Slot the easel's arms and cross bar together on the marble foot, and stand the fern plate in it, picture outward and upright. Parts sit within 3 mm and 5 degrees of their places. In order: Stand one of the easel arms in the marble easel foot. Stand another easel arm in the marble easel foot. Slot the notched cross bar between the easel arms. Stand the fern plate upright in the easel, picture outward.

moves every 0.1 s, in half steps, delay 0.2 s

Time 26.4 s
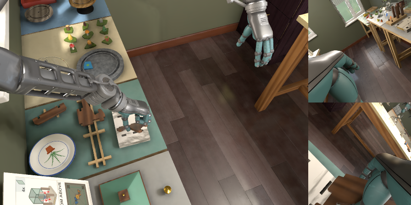C555 R482675350503594465594509532038t515510624i515581625m506545563r490543556e415558322 L580641401496599491466507594096t515512623i521394624m504394625r487393622e536611508

R501546511476500495500
R500548508486500498500
R499536504
R501518498
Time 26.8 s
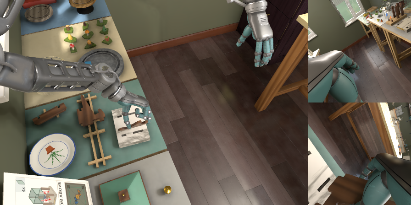C555 R482681353507584447594512531038t515510624i515581625m506545563r490543556e417569325 L581641401496599491466507594096t515512623i521394624m504394625r487393622e536611508

R502506499500500500500
hold
hold
R497510495
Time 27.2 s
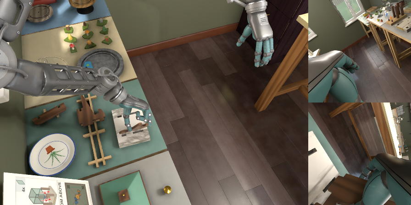C555 R482684353507584446594512531038t515510624i515581625m506545563r490543556e418571326 L580641401496599491466507594096t515512623i521394624m504394625r487393622e536611508

R496520493502502501500
R497520495
R500512500
R500506500494500500500
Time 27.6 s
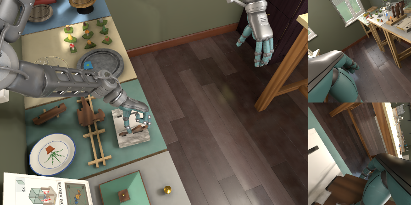C555 R481687352506584446595512530038t515510624i515581625m506545563r490543556e418572326 L580641401496599491466507594096t515512623i521394624m504394625r487393622e536611508

R499502502488500499500
R498500508481500494500
R498500514473500492500t501518498i502483498
R496502520469500491500
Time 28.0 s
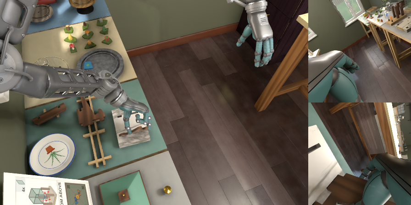C555 R481688352508579440595513529038t515510624i515582625m506545563r490543556e419576328 L581641401496599491466507594096t515512623i521394624m504394625r487393622e536611508

R496502522467500490500
R494502521467500490500
R496504522469500493500t501519498i501482498
R497508516478500496500
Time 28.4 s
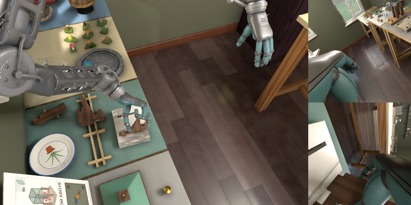C555 R480688355512563423596513526038t515510624i516582625m506545563r490543556e419585334 L580641401496599491466507594096t515512623i521394624m504394625r487393622e536611508

R497510510490500497500
R499506502496500499500
R499502502
hold
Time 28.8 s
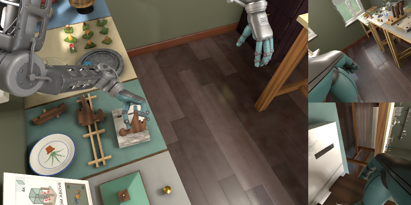C555 R480689357514554417596514525038t515510624i515582625m506545563r490543556e420591338 L580641401496599491466507594096t515512623i521394624m504394625r487393622e536611508

hold
R500506500501502498500
R498510499
R498510501
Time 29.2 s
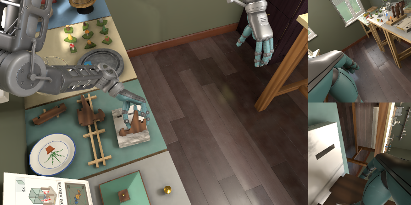C555 R480689358514554417596513524038t515510624i515582625m506545563r490543556e420591338 L580641401496599491466507594096t515512623i521394624m504394625r487393622e536611508

R500508500t501515499i501486499
Rt500505500i500495500
Rt500499500i500501500
Rt500497500i500503500
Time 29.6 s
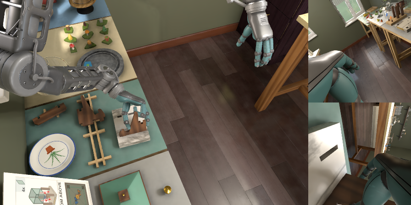C555 R480691358513554417596513524039t514510624i515582626m506545563r490543556e421592339 L580641401496599491466507594096t515512623i521394624m504394625r487393622e536611508

Rt501495500i501505500
Ri500505500m500499505r500498504
Rt501498500m500500506r500497506
Rm500500506r500498508
R499498504t500496500i500504500m500500506
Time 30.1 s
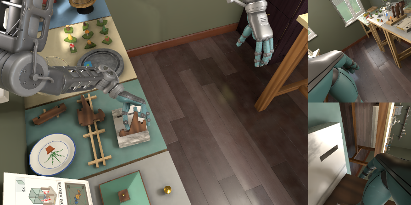C555 R480691358513554417596513524046t515505624i515588626m506544566r490541558e421592339 L580641401496599491466507594096t515512623i521394624m504394625r487393622e536611508

R494488515498498499500m500499505r500500504e502498499
R488478528497496503500
R478472537493488510500t500499500m500500502
R469470541489480517500m500500501
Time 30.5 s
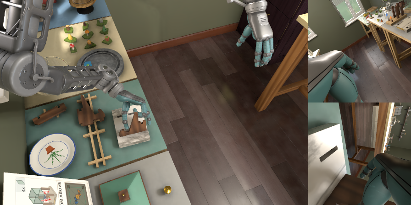C555 R479689360514553417596513525051t515501624i515592626m506544573r490540565e421592339 L581641401496599491466507594096t515512623i521394624m504394625r487393622e536611508

R467476534486474521500
R468486524483472522500
R470494516483472522500
R471496512485472523500r500500501
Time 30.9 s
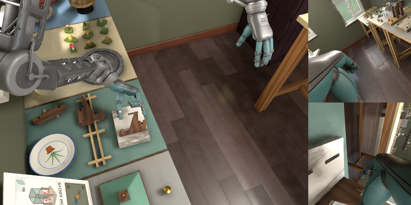C555 R473684367521549415588528537052t515501624i515592626m506544574r490540565e418589338 L580641401496599491466507594096t515512623i521394624m504394625r487393622e536611508

R474498509485472523500
R475498507485472523500
R475500507485472523500
R474500505484472525500
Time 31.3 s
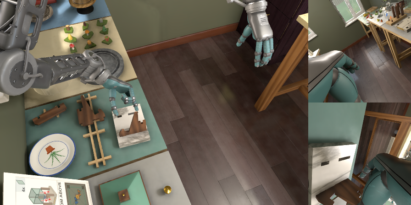C555 R468683370531543415573546550052t515501624i515592626m506544574r490540566e417586336 L580641401496599491466507594096t515512623i521394624m504394625r487393622e536611508

R475500505484472525500
R477500506487472523500e505488489
R477500506487472523500
R480500504484474525500
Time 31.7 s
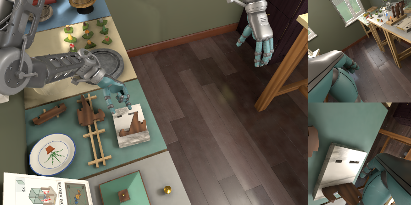C555 R463683371541541418552564557052t515501624i515592626m506544574r490540566e417583334 L580641401496599491466507594096t515512623i521394624m504394625r487393622e536611508

R478502504484474525500
R480502504487472523500
R480502503487472523500
R480502503486474525500
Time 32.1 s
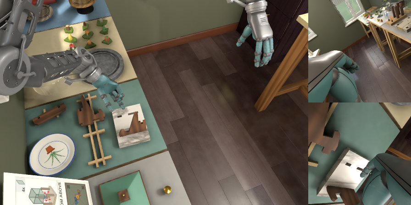C555 R459683373550541423527577558052t515501624i515592626m506544574r490540566e417581332 L581641401496599491466507594096t515512623i521394624m504394625r487393622e536611508

R482502503486474525500
R483500501486474525500
R481502501486474525500
R481502501486474527500
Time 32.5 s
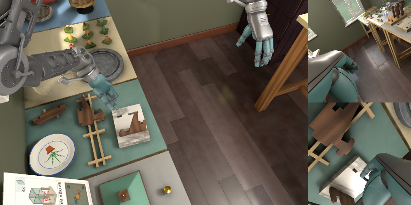C555 R455683373557543430501585553052t515501624i515592626m506544574r490540566e417580331 L580641401496599491466507594096t515512623i521394624m504394625r487393622e536611508

R483502501488474528500
R483500501488474528500
R483500501488474528500
R483502501488476528500
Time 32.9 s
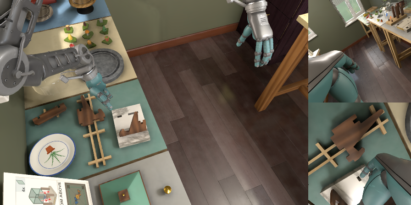C555 R451684374561549437475587543052t515501624i515592626m506544574r490540566e419579330 L581641401496599491466507594096t515512623i521394624m504394625r487393622e536611508

R485502502488476528500
R483502501488476528500
R483502501489476530500e519510499
R484502499489478530500e521512500
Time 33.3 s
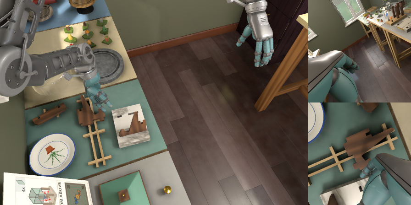C555 R448684375561556444450582529052t515501624i515592626m506544574r490540566e420581330 L581641401496599491466507594096t515512623i521394624m504394625r487393622e536611508

R485500500487478530500
R483500501487478530500
R483502501489478530500
R481502501489478530500
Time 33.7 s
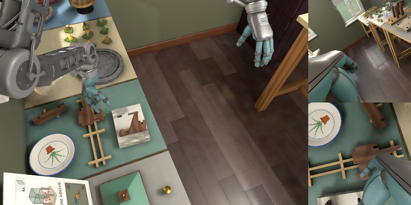C555 R444685375556565449430570512052t515501624i515592626m506544574r490540566e424583331 L580641401496599491466507594096t515512623i521394624m504394625r487393622e536611508

R479502502489478530500
R478502504489478530500
R475504505487478530500
R473504507487478530500
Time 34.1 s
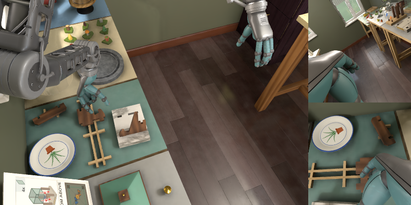C555 R439685376549573453415553494052t515501624i515592626m506544574r490540566e428587333 L580641401496599491466507594096t515512623i521394624m504394625r487393622e536611508

R468502509489480530500
R468504509488480532500
R466506511488478532500
R463510512487478530500
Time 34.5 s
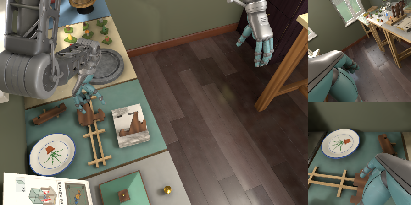C555 R433686377539579454408532477052t515501624i515592626m506544574r490540566e431593337 L580641401496599491466507594096t515512623i521394624m504394625r487393622e536611508

R461518511487480530500
R463528512490482528500
R477536508494486521500
R486534504497492512500
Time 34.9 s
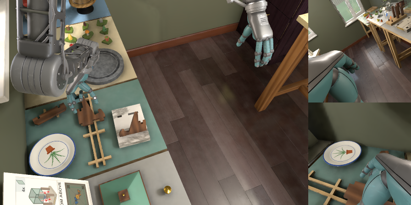C555 R424689380528583452409508460052t515501624i515592626m506544574r490540566e433600344 L580641401496599491466507594096t515512623i521394624m504394625r487393622e536611508

R496522501
hold
hold
hold
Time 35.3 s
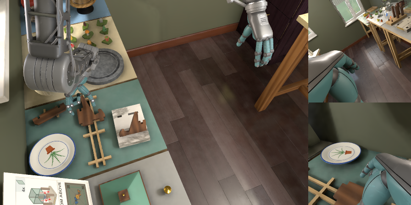C555 R422695381524584452410500456052t515501624i515592626m506544574r490540566e434603348 L581641401496599491466507594096t515512623i521394624m504394625r487393622e536611508

R499512504499502502500
R498526506501504504500
R500530506
R499526502
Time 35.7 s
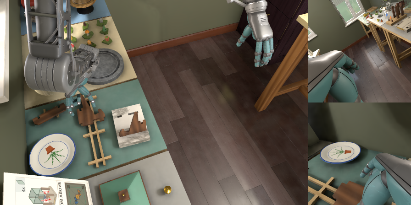C555 R421698381522584451410499457052t515501624i515592626m506544574r490540566e434604349 L580641401496599491466507594096t515512623i521394624m504394625r487393622e536611508

R499524502
R500522500
R501512498
R500504500
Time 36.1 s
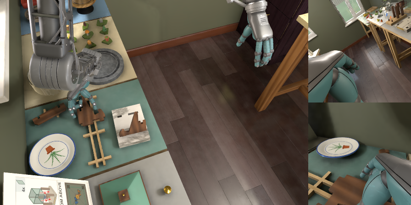C555 R421703382522585451410499457052t515501624i515592626m506544574r490540566e435606352 L581641401496599491466507594096t515512623i521394624m504394625r487393622e536611508

hold
Rt500512500i500489500
hold
Rt500506500i500496500
Rt500506500i500495500m500500499r500500499
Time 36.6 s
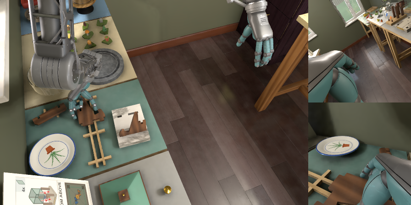C555 R421703382522585452410499457043t515507625i515586626m506544574r490540566e435607353 L580641401496599491466507594096t515512623i521394624m504394625r487393622e536611508

Rt501521498i502479498m500500497r500500497
Rt502536493i503464492
Rt503538492i504463491m500500497r500500497
Rt503540489i504461488m500500497r500500497
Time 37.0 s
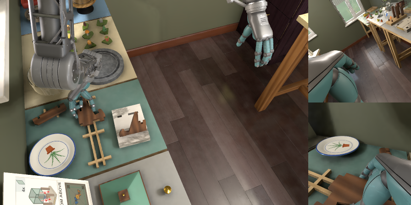C555 R421703382522585452410499457037t515511625i515582626m506544571r490540564e435607353 L580641401496599491466507594096t515512623i521394624m504394625r487393622e536611508

Rt503536491i504465491m500500497r500500497
Rt503532493i503469493m500500497r500500497
Rt502526495i503475495m500500497r500501497
R500492500500502500500t501517498i501483498m500500497r500501497
R500478500501504498500t501513499i501488499m500500497
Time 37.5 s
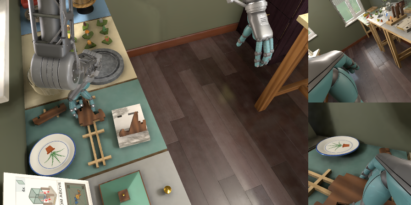C555 R421703382522585452410499457037t515511625i515582626m506544568r490540560e435607353 L580641401496599491466507594096t515512623i521394624m504394625r487393622e536611508

R504464499502510494500t501510499i501491499m500500497r500501498
R509456498504520487500t501509499m500501498
R513460498506528481500t501513499i501487499r500501499
R513470498506532479500t501520498i502480498r500501499
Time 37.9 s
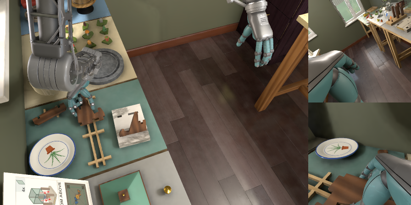C555 R422698382522585451407502462038t515511624i515583625m506544564r490542557e433603348 L580641401496599491466507594096t515512623i521394624m504394625r487393622e536611508

R515480498509532478500t501522497i502478497
R517486499509532478500t501522497i502478497
R515490498506532479500
R515492500506532479500
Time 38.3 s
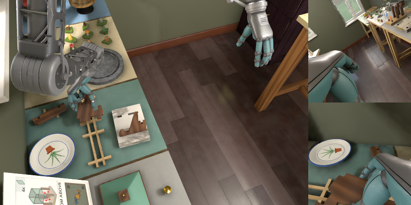C555 R425692381524583450403519485038t515511624i515582625m506545563r490543556e430597341 L581641401496599491466507594096t515512623i521394624m504394625r487393622e536611508

R515492498508532479500t502521497i502479497
R515492498509532478500
R517492499507532477500
R519494499506532479500
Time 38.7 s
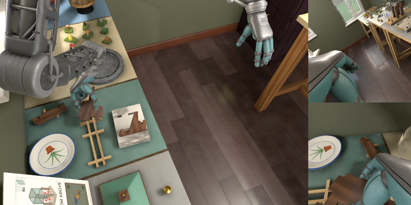C555 R429690381524582448406534509038t515511624i515582625m506545563r490543556e426591336 L580641401496599491466507594096t515512623i521394624m504394625r487393622e536611508

R520494497508530479500
R521492498509530478500
R520490497509532478500t501520497i501480497
R523492499506532479500
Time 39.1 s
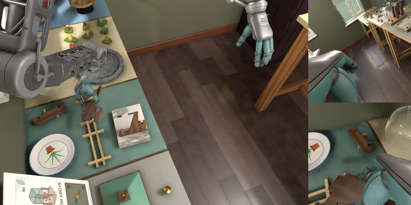C555 R433689380525581447418547532038t515511624i515582625m506545563r490543556e422585333 L581641401496599491466507594096t515512623i521394624m504394625r487393622e536611508

R524492497506532479500
R526490497509532478500
R524490497508532479500t502519498i502481498
R528490498508532479500
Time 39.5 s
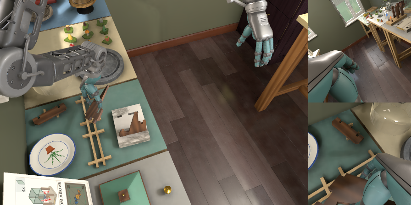C555 R438687380525579444436557552038t515511624i514582625m506545563r490543556e419580330 L581641401496599491466507594096t515512623i521394624m504394625r487393622e536611508

R530490498508532479500
R528490496506532479500
R528490496506532479500
R528490498508532479500
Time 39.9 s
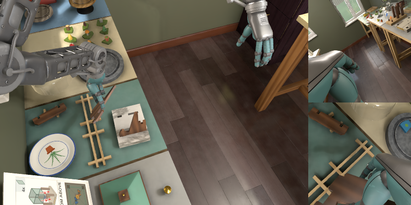C555 R444685379524578443460562568038t516511624i515582625m506545563r490543556e417575328 L580641401496599491466507594096t515512623i521394624m504394625r487393622e536611508

R528488496508532479500
R528490498508532479500
R528490498508532479500t500519498i502480498
R530490498508532479500
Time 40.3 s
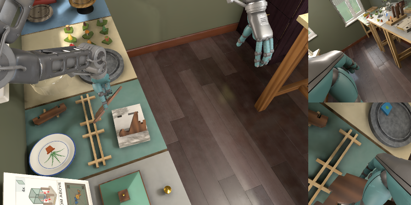C555 R449683378521578441487562577038t516511624i515582625m506545563r490543556e414572327 L581641401496599491466507594096t515512623i521394624m504394625r487393622e536611508

R528488496508534481500
R528488496508534481500t501521497i502479497
R528490496508532479500
R528490496506532479500
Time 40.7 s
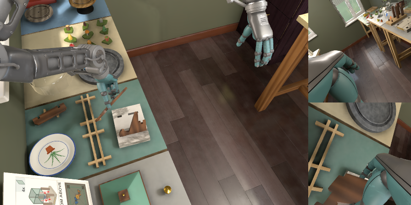C555 R456681377518578440515558580038t515511624i515582626m506545563r490543556e413569327 L580641401496599491466507594096t515512623i521394624m504394625r487393622e536611508

R526490495508534481500
R526490497508534481500
R526490497508534481500e502502501
R526492497508534479500
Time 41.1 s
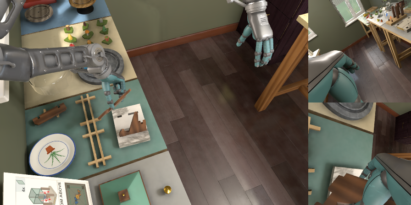C555 R461679376514579440542549576038t515511624i515582626m506545563r490543556e411569328 L581641401496599491466507594096t515512623i521394624m504394625r487393622e536611508

R526492495508532479500
R522492496508532481500
R524492497508534481500
R524494497508534481500
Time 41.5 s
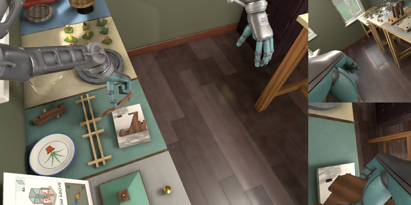C555 R466677375512580442566538565038t515511624i515582626m506545563r490543556e411570328 L580641401496599491466507594096t515512623i521394624m504394625r487393622e536611508

R523496499508534481500
R521500498508534481500
R521512498506532481500
R520530497506528481500
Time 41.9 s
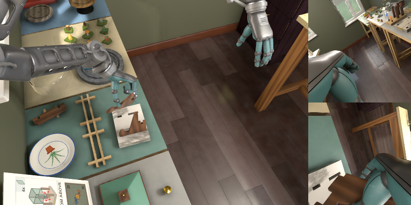C555 R471676375508582443585524547038t515511624i515582626m506545563r490543556e410573330 L580641401496599491466507594096t515512623i521394624m504394625r487393622e536611508

R515538498506522487500
R509534498502512492500
R504524499
R500512500500500500500
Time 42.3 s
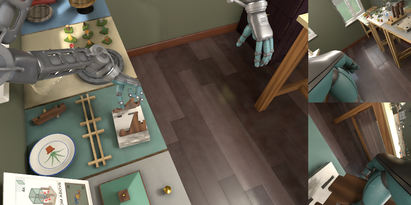C555 R475682374507583445594513531038t515511624i515582626m506545563r490543556e410580335 L580641401496599491466507594096t515512623i521394624m504394625r487393622e536611508

hold
hold
hold
hold
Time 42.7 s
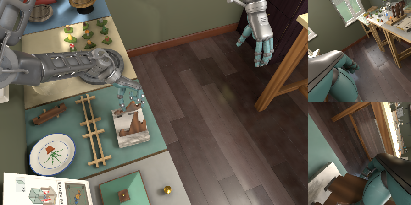C555 R475684374507583445594512531038t515511624i515582626m506545563r490543556e410581335 L580641401496599491466507594096t515512623i521394624m504394625r487393622e536611508

R501512496501502502500
R502522492503502503500
R504520495
R501514498
R500506500494500498500
